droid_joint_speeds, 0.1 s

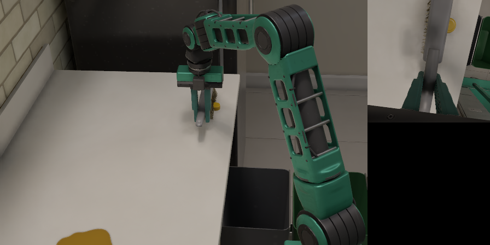R joints 53 20 0 99 -1 61 38, 607 -514 45, 0 0 -100, -100 0 0, 22. Camera 395 964 1083, 15 -80 -58, -99 -14 -6

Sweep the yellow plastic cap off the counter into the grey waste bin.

[0.11, -0.14, -0.11, 0.22, -0.06, -0.08, -0.16, 1.00]
